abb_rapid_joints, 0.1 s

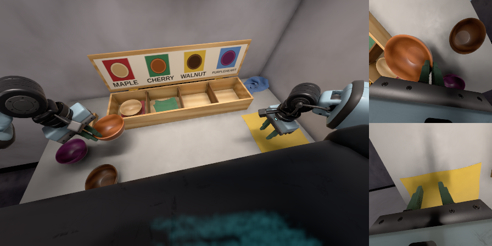R joints 107 86 -107 122 -100 75 -52, 345 -427 75, -1 0 -100, 100 0 -1, 39. L joints 89 61 -70 121 86 -88 96, 418 255 160, 5 -16 -99, -61 78 -16, 7. Torso joints 464. Base. Head -12 55. Camera 147 -14 551, 56 -11 -82, -20 -98 0
T_ROB_R: MoveAbsJ [107.0,85.7,-106.8,121.6,-100.1,74.7,-52.4], vmax, fine, tool0;
T_ROB_R: g_MoveTo 38.7;
T_ROB_L: MoveAbsJ [89.2,61.3,-69.7,121.0,86.0,-87.9,95.6], vmax, fine, tool0;
T_ROB_L: g_MoveTo 7.2;
Set_torso [464.2];
Set_base [0.0,0.0,0.0];
Set_head [-11.5,55.4];

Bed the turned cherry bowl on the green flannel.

T_ROB_R: MoveAbsJ [107.0,85.7,-106.8,121.6,-100.1,74.6,-52.5], vmax, fine, tool0;
T_ROB_L: MoveAbsJ [90.4,52.6,-70.1,115.8,84.1,-89.6,100.1], vmax, fine, tool0;
T_ROB_L: g_MoveTo 0.2;
